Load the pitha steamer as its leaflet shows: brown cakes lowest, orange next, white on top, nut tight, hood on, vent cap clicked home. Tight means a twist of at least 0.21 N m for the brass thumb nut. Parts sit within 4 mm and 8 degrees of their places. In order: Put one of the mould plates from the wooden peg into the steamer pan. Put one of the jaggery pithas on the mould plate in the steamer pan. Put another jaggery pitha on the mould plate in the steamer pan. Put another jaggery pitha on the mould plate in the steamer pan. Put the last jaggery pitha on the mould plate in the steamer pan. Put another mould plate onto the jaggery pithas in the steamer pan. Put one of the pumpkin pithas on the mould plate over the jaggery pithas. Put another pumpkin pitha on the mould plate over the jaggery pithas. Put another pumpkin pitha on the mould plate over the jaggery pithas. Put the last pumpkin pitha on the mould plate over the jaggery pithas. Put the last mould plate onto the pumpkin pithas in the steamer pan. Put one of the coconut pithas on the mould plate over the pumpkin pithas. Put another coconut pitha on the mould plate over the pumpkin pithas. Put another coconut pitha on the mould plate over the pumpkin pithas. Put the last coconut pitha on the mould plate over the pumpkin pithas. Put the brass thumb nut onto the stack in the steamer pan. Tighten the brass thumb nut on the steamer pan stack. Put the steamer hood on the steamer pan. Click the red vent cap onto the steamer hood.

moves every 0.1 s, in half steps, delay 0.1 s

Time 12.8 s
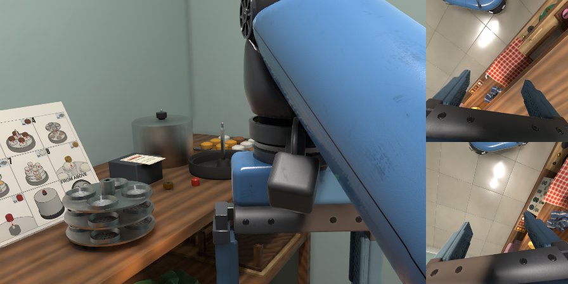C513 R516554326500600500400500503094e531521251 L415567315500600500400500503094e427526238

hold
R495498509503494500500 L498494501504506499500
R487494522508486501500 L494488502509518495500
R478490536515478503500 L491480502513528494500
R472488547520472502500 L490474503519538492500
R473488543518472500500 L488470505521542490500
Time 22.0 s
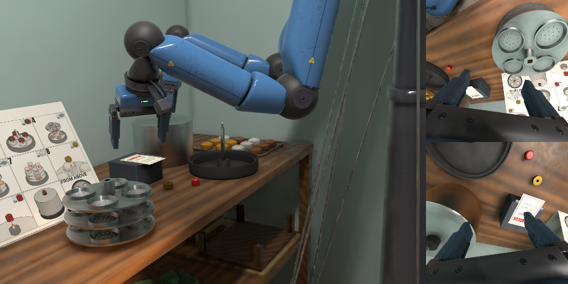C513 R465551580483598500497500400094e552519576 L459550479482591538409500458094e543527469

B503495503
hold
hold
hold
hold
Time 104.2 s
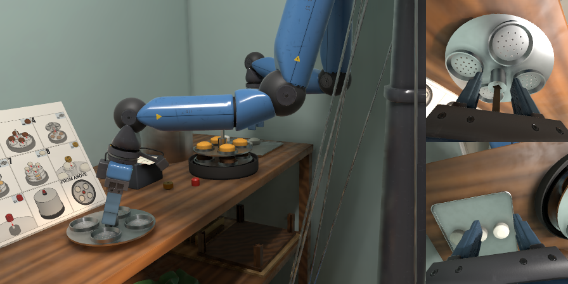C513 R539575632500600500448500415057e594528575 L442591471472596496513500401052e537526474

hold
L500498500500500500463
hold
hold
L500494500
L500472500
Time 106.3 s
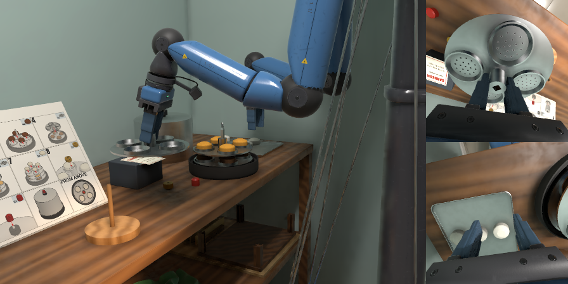C513 R539575632500600500448500415057e594528575 L462555508473596508471499404029e548528478

L555492600502532499500
L555494600502534499500
L553494601502534499500
L553494601502534499500
L555496600500534500500
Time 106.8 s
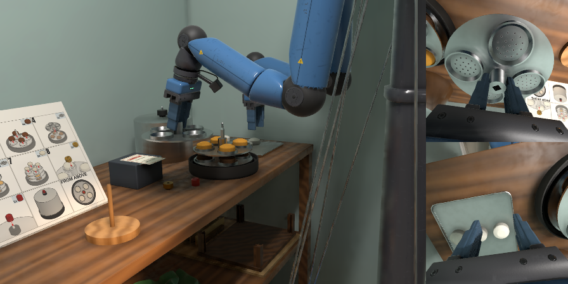C513 R539575632500600500448500415057e594528575 L477553535477596515443499418029e550528481

L556496602500534500500
L555496600502534499500
L555498600502534499500
L555498600502532499500
L555498600502532499500
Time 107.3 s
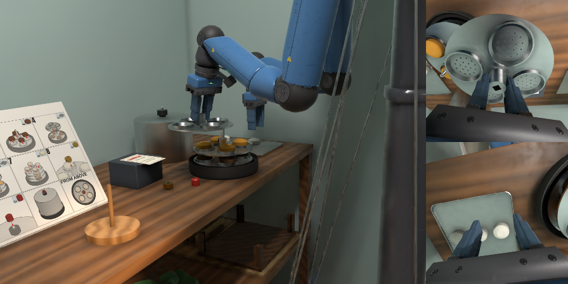C513 R539575632500600500448500415057e594528575 L492553562483596521420499440029e548526490

L555498600500534500500
L554498596501532502500
L543498576503526500500
L532498554502518499500
L516498528502510499500
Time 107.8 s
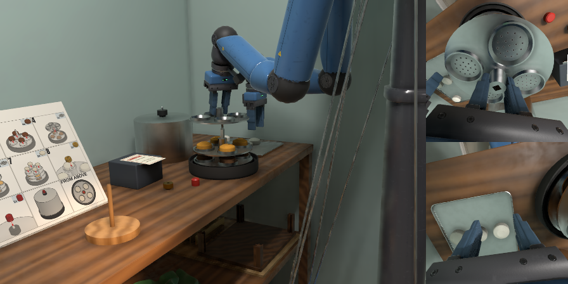C513 R539575632500600500448500415057e594528575 L506552586489596526407500463029e546523502

L505498509
hold
hold
L500510500
L500520500498500501500
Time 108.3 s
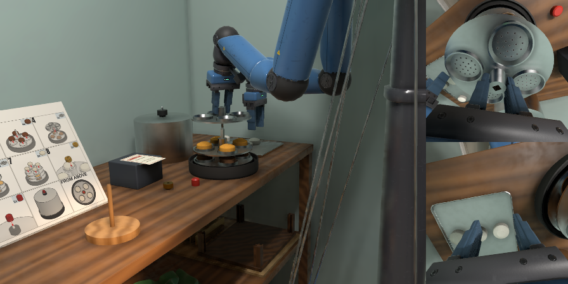C513 R539575632500600500448500415057e594528575 L507552588491596527406500466029e546522505

L499522498
L500518500
L500510500
hold
hold
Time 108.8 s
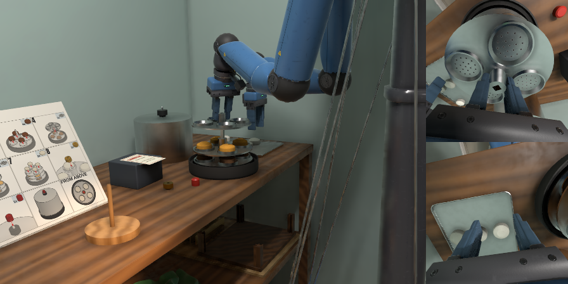C513 R539575632500600500448500415057e594528575 L507557588490596526406499466029e546522504

L500512500
L500526500
L500534500
L499534498
L497534500
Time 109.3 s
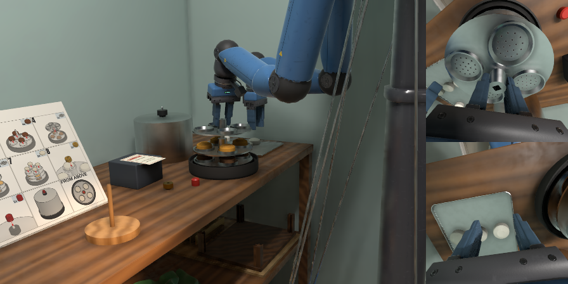C513 R539575632500600500448500415057e594528575 L507563588490596526406500466029e547523503

L497528500500500500523
L497518500
L497506500
hold
hold
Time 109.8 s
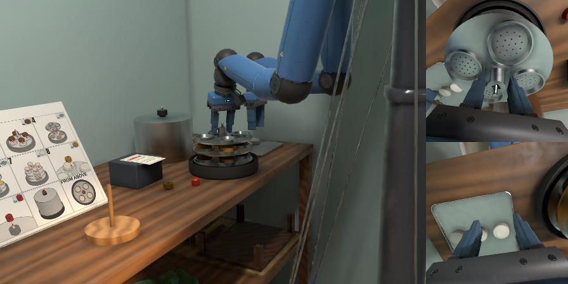C513 R539575632500600500448500415057e594528575 L507568588491596526406500466047e547523502

hold
L502500499
hold
hold
hold
R493508519 L500476497
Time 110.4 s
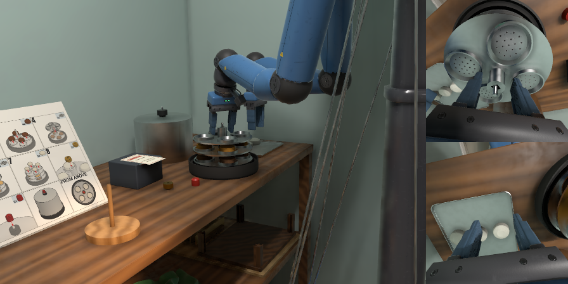C513 R539575632500600500448500415057e594528575 L507568588490596526406500466052e547523501

R486518540 L503452495
R482526559 L503440495
R479532572 L499438490
R479534575 L480448470
R480532569 L461464447
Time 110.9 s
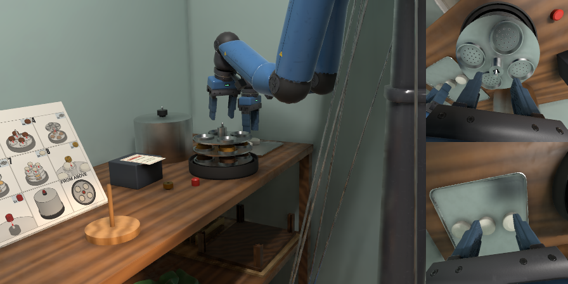C513 R535581646500600499448499415057e586528583 L507555585490596526406500466052e547523502

R484524553 L446490433
R490514535 L438508426
R493506516503500500500 L437516422
R498500504 L437518425
L437518425
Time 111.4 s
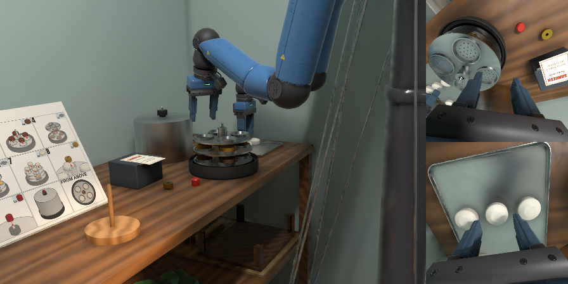C513 R532586657500600500448500415057e580527593 L491554566491596526406500466052e545525494

L437516425
L437518425
R500500500 L436518426
L436516426
L441514429
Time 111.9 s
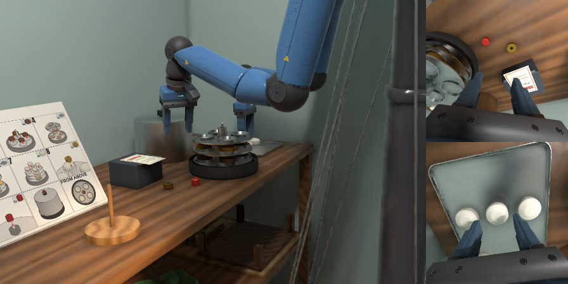C513 R532586657500600500448500415057e580527593 L473559546491596526406500466052e542526487

L454512445
L468508462
L485504482
hold
L500498500
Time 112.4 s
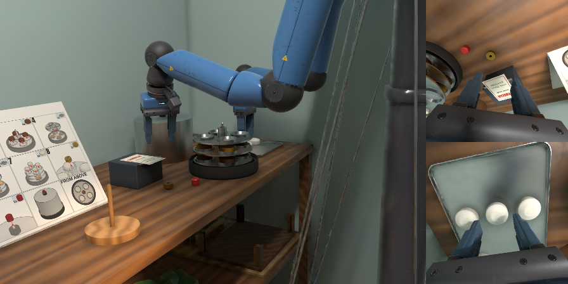C513 R532586657500600500448500415057e580527593 L464562535491596526406500466052e539525485

hold
hold
L500500500
R500512500
R502538499
R500550497
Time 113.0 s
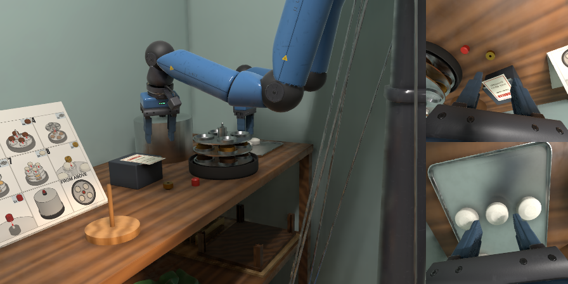C513 R532587657500600500448500415057e580527593 L464562535490596526406500466052e539525485

R500546500
R500530500
R500512500
hold
hold
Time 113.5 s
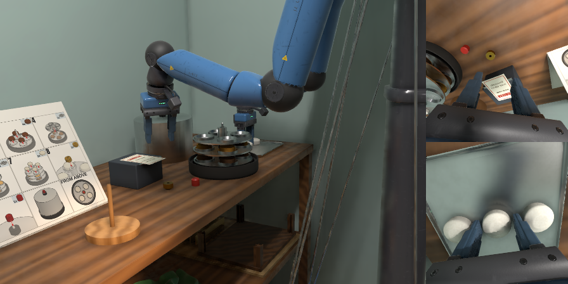C513 R532597657500600500448500415057e579526593 L464562535490596526406500466052e539525485

R502500499500500500484
R502500499
hold
hold
hold
hold
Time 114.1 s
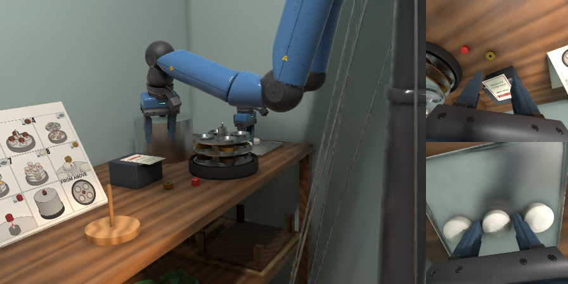C513 R532597657500600500448500415057e579526593 L464562535490596526406500466052e539525485

hold
hold
hold
hold
hold
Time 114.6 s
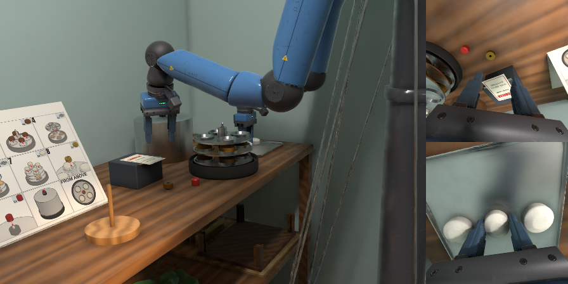C513 R532597657500600500448500415043e579526593 L464562535490596526406500466052e539525485

R500494500
R500486500
R500476500
R500466500
R499456496
R498450486
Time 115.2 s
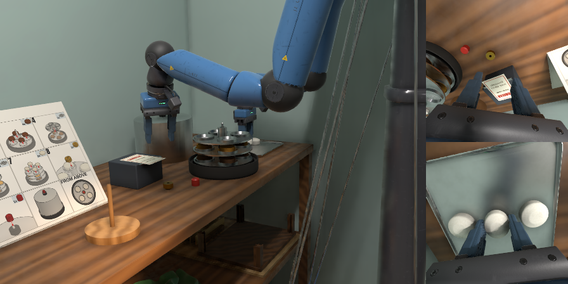C513 R532592657500600500448500415043e580527593 L464562535490596526406500466052e539525485

R496450467
R492452450
R489454431
R489458418500500503500
R488458411
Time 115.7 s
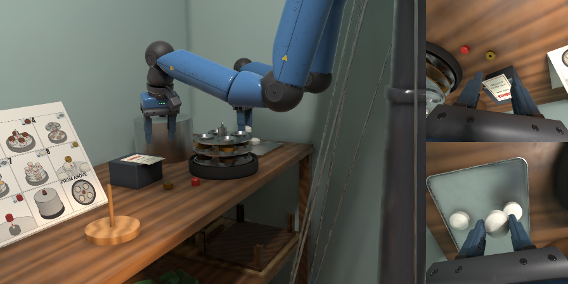C513 R530579646500600500448500415043e583528586 L464562535490596526406500466052e539525485

R487458407500500503500
R484460403
R484462403498500501500
R485468401498500501500
R485476398498500504500
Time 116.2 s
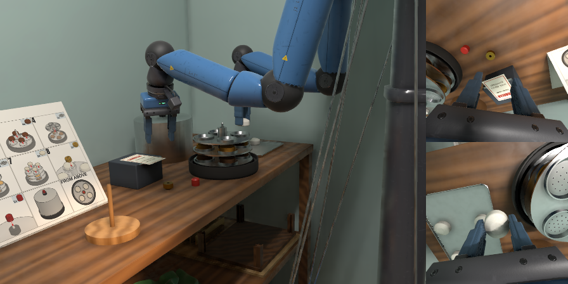C513 R526567620498600501448500415043e592529577 L464562535490596526406500466052e539525485

R485484398
R486490402
R487496422498500501500
R491500445
R494502471498500501500
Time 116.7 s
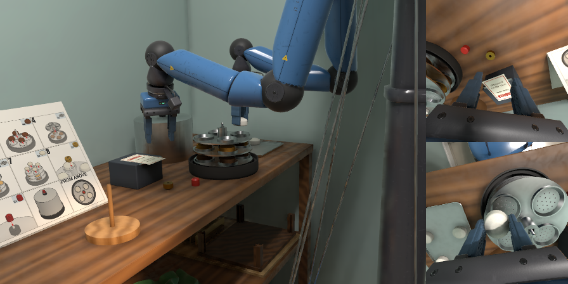C513 R522563594496600502448499415042e599528576 L464562535490596526406500466052e539525485

R498502491
hold
hold
R502512499499500496500
R502524499498500491500
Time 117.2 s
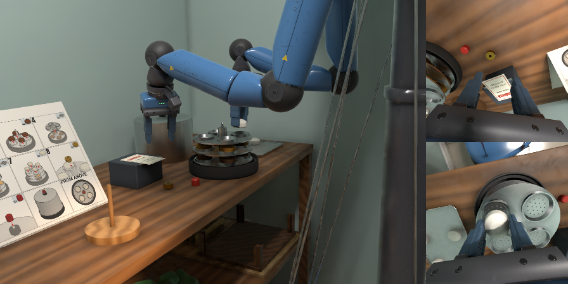C513 R521563591495600501448498415043e599528576 L464562535490596526406500466052e539525485

R500528500
R501524502499500496514
R501516502
R500506500
hold
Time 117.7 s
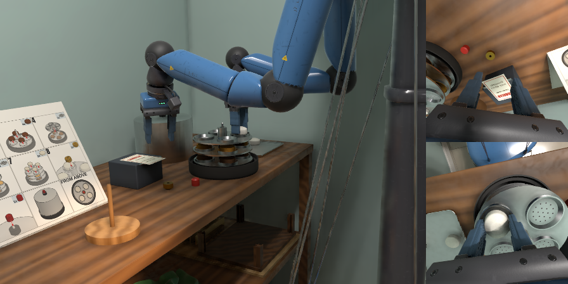C513 R522570591501600500448500415042e598528576 L464562535490596526406500466052e539525485

hold
hold
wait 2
R500474500501500504500
R499450506502500509500
R504452533502500512500
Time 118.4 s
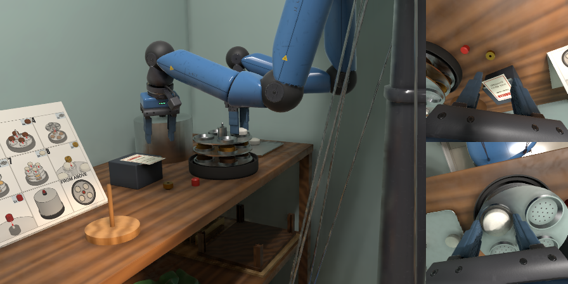C513 R522568591499600500448500415056e598528576 L464562535490596526406500466052e539525485

R513470565503500510500
R519494588
R525514602502500499500
R526526606501500494500
R525530604502500493500
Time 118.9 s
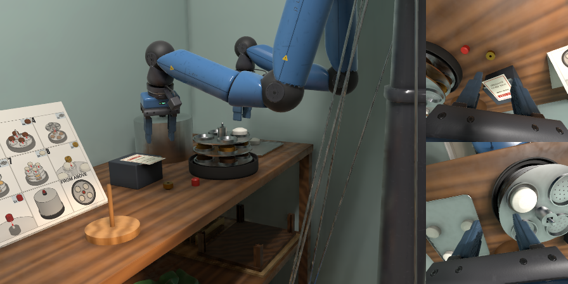C513 R526563612493600501448498415056e596528574 L464562535490596526406500466052e539525485

R523532603501500494500
R525536602
R525540602502500496500
R525542602502500496500
R524542600500500497500
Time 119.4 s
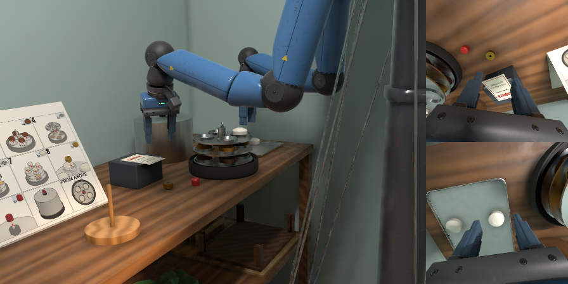C513 R532572637497600501448499415056e589528580 L464562535490596526406500466052e539525485

R524542600500500497500
R524542600
R523540596500500497500
R520532577
R514522554
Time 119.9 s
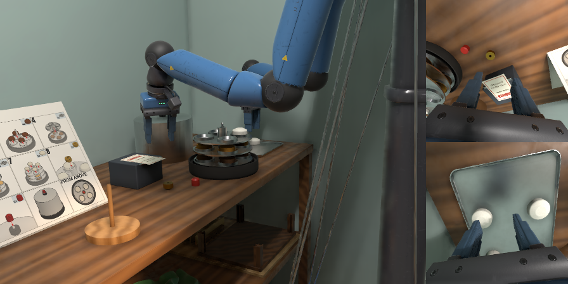C513 R539583664499600499448499415056e580526595 L464562535490596526406500466052e539525485

R506510529
R502502509502500499500
hold
hold
R499524498
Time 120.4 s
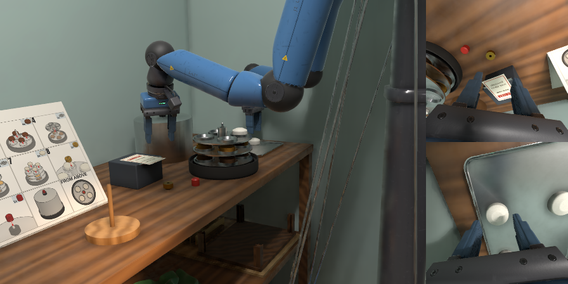C513 R541586671500600500448500415056e579525601 L464562535490596526406500466052e539525485

R499550498
R499552498
R500538500
R500520500
hold
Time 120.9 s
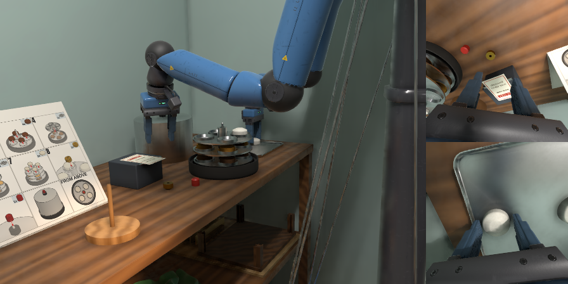C513 R541596671500600500448500415056e578524601 L464562535490596526406500466052e539525485

hold
R500500500500500500484
R500500500
hold
hold
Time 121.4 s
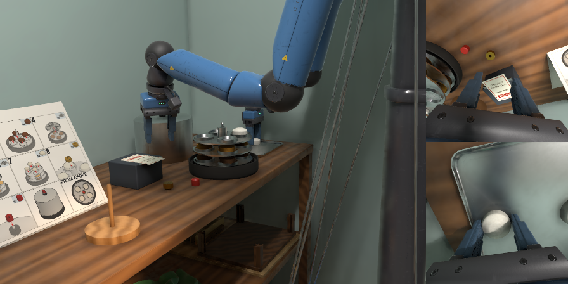C513 R541597671500600500448500415048e578524602 L464562535490596526406500466052e539525485

hold
hold
hold
hold
R500494500
R500486500
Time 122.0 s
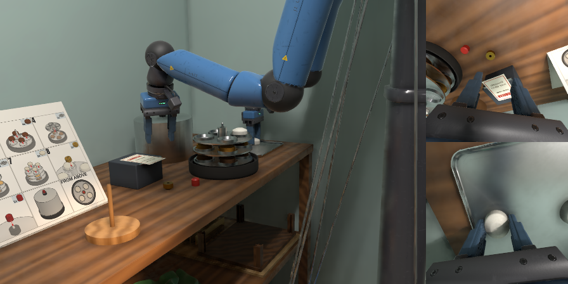C513 R541597671500600500448500415042e578524602 L464562535490596526406500466052e539525485

R500476500
R500468500
R498458494
R493452485
R484454469501500502500
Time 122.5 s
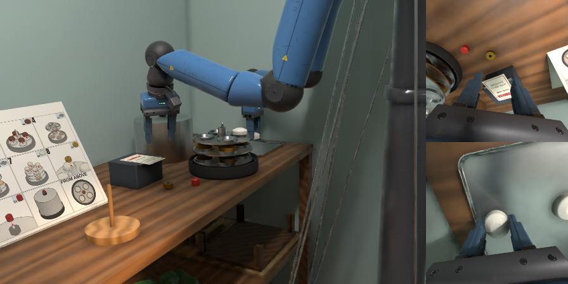C513 R541590671500600500448500415042e579525600 L464562535490596526406500466052e539525485

R475458451
R465462436
R460464427501500502500
R459462420
R456460417500500503500
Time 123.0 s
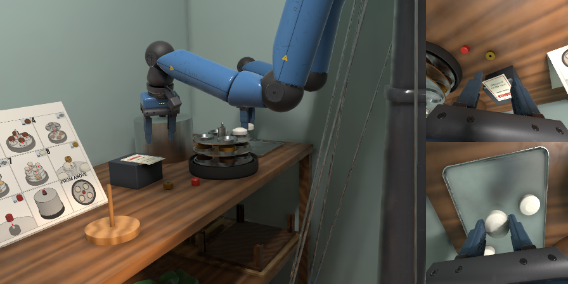C513 R533578656499600501448501415042e581527591 L464562535490596526406500466052e539525485

R454462416500500503500
R454464414500500503500
R452466412
R452470412
R454476411
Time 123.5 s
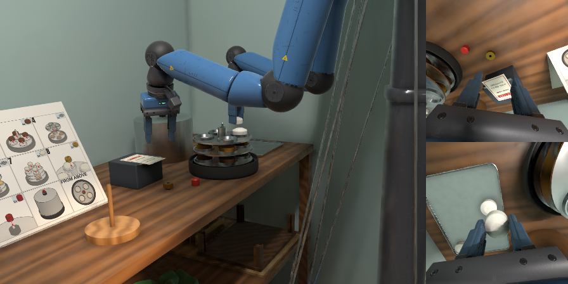C513 R519567630497600503448501415042e583528583 L464562535490596526406500466052e539525485

R453482409497500500500
R451488410497500497500
R454492414496500495500
R462498430
R475500451496500498500
